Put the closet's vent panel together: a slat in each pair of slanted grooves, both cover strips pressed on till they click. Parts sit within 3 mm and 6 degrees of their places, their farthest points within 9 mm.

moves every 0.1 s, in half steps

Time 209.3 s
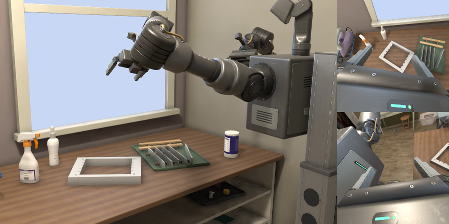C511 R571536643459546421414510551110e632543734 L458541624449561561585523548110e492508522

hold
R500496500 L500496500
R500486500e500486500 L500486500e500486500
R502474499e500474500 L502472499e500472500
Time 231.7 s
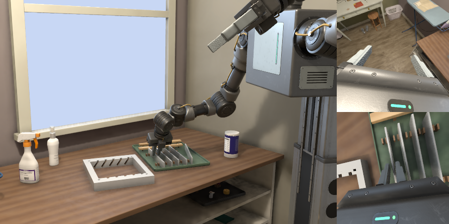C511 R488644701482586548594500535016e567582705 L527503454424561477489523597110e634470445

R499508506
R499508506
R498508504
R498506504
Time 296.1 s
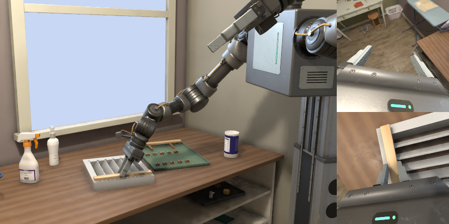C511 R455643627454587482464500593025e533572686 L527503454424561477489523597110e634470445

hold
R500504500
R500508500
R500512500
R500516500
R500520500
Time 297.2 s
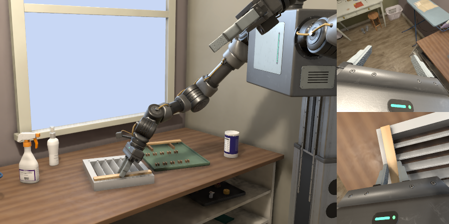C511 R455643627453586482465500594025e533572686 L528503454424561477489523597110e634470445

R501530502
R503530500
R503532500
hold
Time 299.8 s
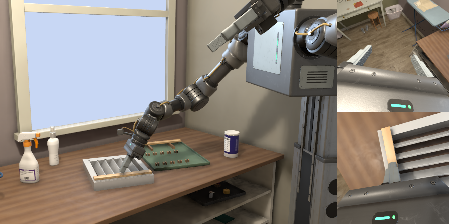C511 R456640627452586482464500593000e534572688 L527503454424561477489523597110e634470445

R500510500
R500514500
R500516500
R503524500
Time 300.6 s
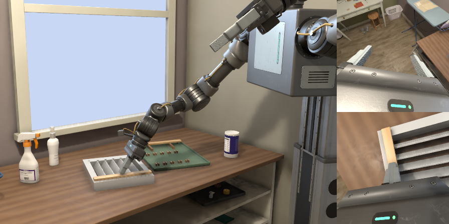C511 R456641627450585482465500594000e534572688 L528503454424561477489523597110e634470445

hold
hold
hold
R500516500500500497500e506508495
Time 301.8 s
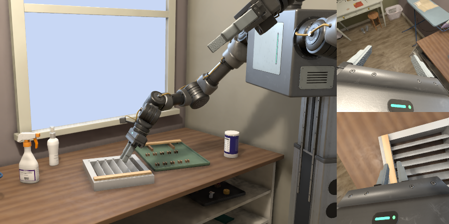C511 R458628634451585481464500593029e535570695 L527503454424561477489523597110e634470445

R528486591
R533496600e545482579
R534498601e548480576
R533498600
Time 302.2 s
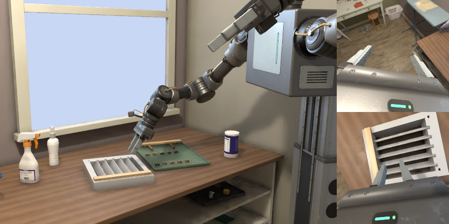C511 R465626655451585481464500593036e543566711 L527503454424561477489523597110e634470445

R533498600
R532498598499498498500
R533500600
R532500603
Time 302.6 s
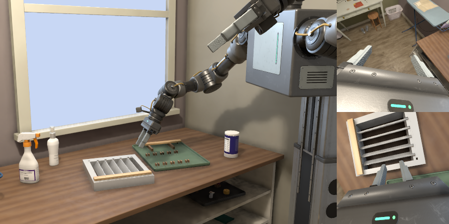C511 R472626676452585481463501593036e553558727 L527503454424561477489523597110e634470445

R534500601502500499500
R532500603
R533502600
R533502600e542450544
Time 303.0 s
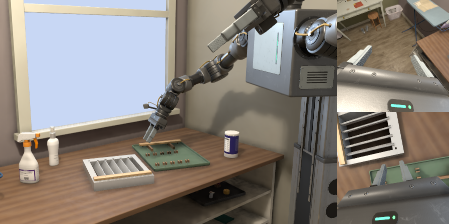C511 R479626698452586481463500593036e562546739 L527503454424561477489523597110e634470445

R533504600
R533504600
R531504601
R533504600
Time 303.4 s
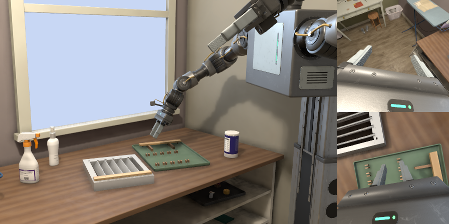C511 R485627719452586481463500593036e569535747 L527503454424561477489523597110e634470445

R531504601
R533506600
R533506600
R534506601502498499500
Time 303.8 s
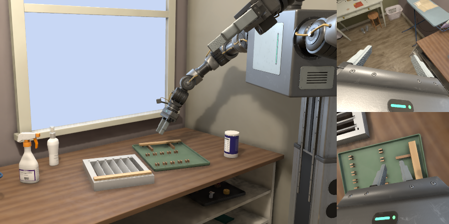C511 R492628740452586481463500593036e571526750 L527503454424561477489523597110e634470445

R531508598
R526516597
R520528589
R501546559
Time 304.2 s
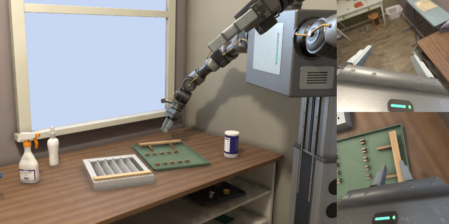C511 R497632760453586481463500593036e572527750 L527503454424561477489523597110e634470445

R483560525
R474554499
R477540492
R486522495
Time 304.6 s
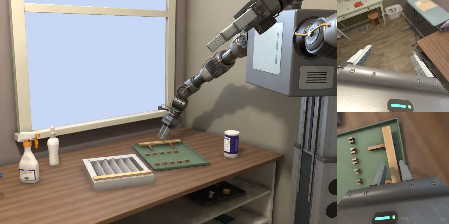C511 R493643761453586481463500593036e565541743 L527503454424561477489523597110e634470445

R495510496
R500504500
hold
hold
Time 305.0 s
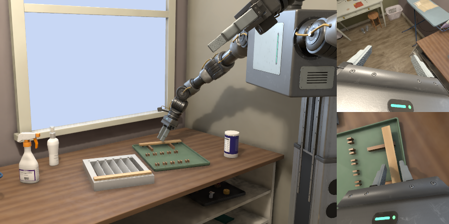C511 R492643760453586481463500593036e564542742 L527503454424561477489523597110e634470445

R499500498
hold
hold
hold
R497502500
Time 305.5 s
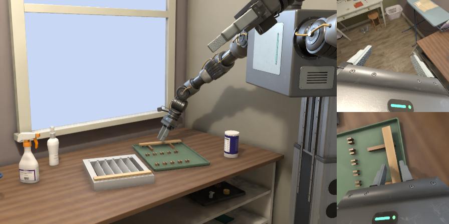C511 R492643760453586481463500593036e564542742 L527503454424561477489523597110e634470445

R496506498
R495510496
R495510496
R493510497
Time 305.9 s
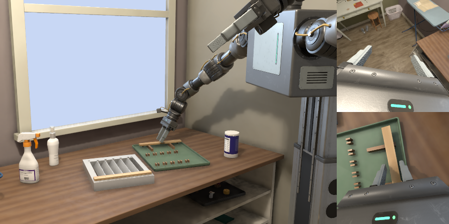C511 R491645760453586481463500593036e562544740 L527503454424561477489523597110e634470445

R494510499
R496508498
R499506498
hold
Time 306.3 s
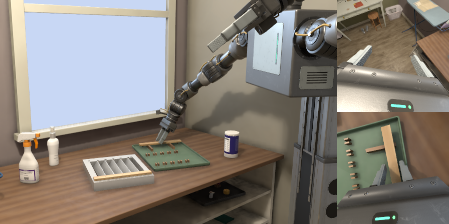C511 R490647759453586481463500593036e561546739 L527503454424561477489523597110e634470445

hold
hold
R500500500500500500464
hold
hold
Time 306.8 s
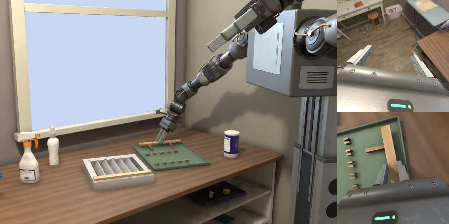C511 R490647759453586481463500593025e560546739 L527503454424561477489523597110e634470445

hold
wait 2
R500496500
R500490500
R498474501
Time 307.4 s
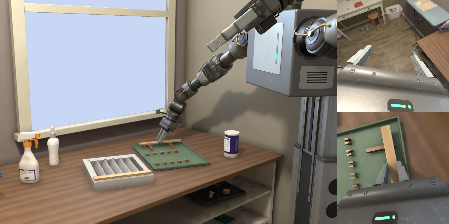C511 R490646759453586481463500593025e561545739 L527503454424561477489523597110e634470445

R500452500
R493436490
R479432468
R460446445
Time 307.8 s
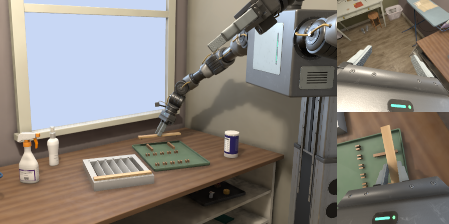C511 R488634757453586481463500593025e566535746 L527503454424561477489523597110e634470445

R446470425
R436484415
R434490412
R436492411e464538471
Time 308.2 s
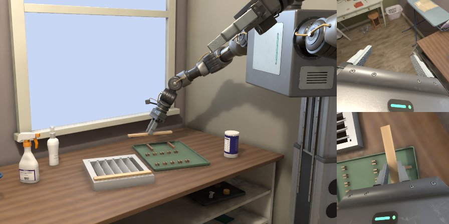C511 R476630740453586481463500593025e561536744 L527503454424561477489523597110e634470445

R436494411500502500500
R436496411
R434496409
R434496412
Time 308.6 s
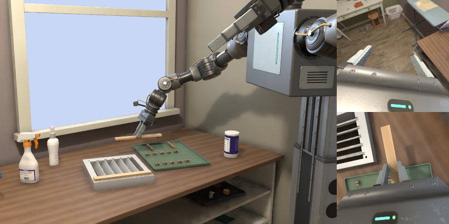C511 R462629721453586482464500593025e552544736 L527503454424561477489523597110e634470445

R434498412
R436500411
R436502411
R434502412498502501500
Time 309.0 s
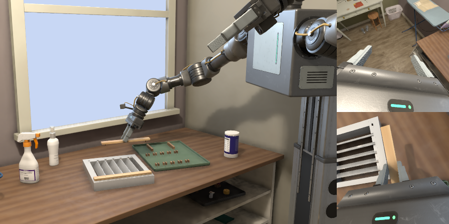C511 R448629702453586481463500593025e539550724 L527503454424561477489523597110e634470445

R437504412
R441512419
R454526437
R470534458
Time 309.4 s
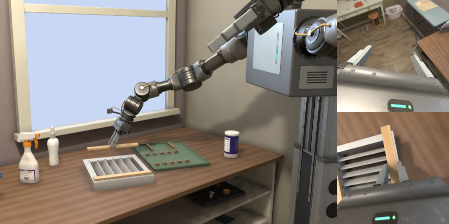C511 R435632685452586481464501593025e527553709 L527503454424561477489523597110e634470445

R486534481
R498524497
R501514502
hold
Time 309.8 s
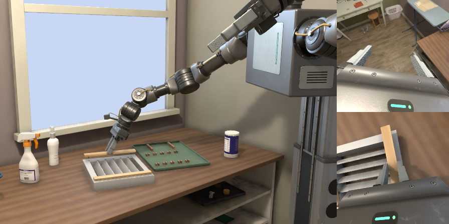C511 R434637683452586481464500593025e524555703 L527503454424561477489523597110e634470445

hold
hold
hold
hold
R501500502
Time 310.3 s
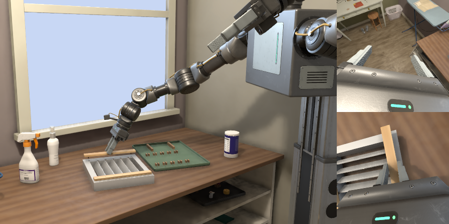C511 R433637683452586481464500593025e524555703 L527503454424561477489523597110e634470445

R501504502
R501508502502500499500
R500510500
R501510502
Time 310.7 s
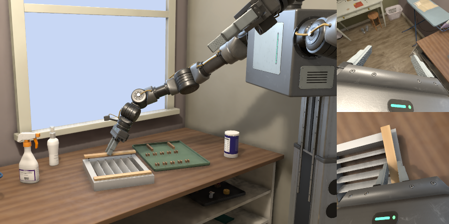C511 R434639683453586482464500593025e524555702 L527503454424561477489523597110e634470445

R501510502
R502510499
R500510500
R500510500
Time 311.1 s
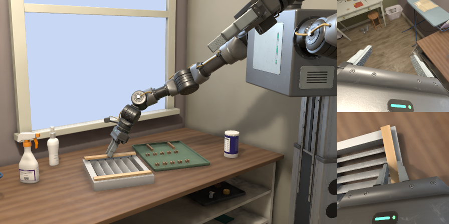C511 R434641683453586482464500593025e524556701 L527503454424561477489523597110e634470445

R500508500
R500506500
hold
hold
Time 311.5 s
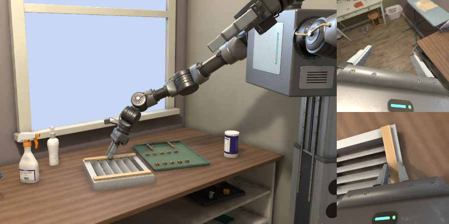C511 R434642683453586482464500593025e523556699 L527503454424561477489523597110e634470445

hold
hold
hold
R501500502500500500510
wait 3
